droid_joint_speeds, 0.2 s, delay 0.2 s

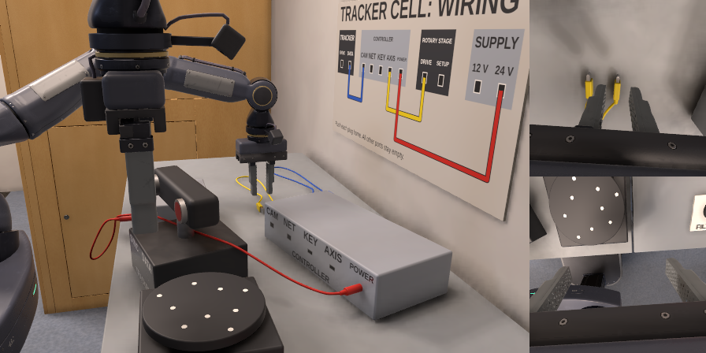R joints 5 2 15 101 -20 82 14, 373 -243 262, 0 0 -100, 0 -100 0, 110. L joints 20 57 29 54 -45 77 -79, 628 308 61, 0 0 -100, -100 -3 0, 27. Torso joints 524. Base. Camera 383 -676 415, 24 92 -30, 97 -25 0

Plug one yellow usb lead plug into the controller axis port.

[0.00, 0.00, 0.00, 0.00, 0.00, 0.00, 0.00, 0.00, 0.03, 0.11, -0.05, 0.06, -0.03, -0.17, 0.03, 0.70, 0.000, 0.000, 0.000, 0.00]
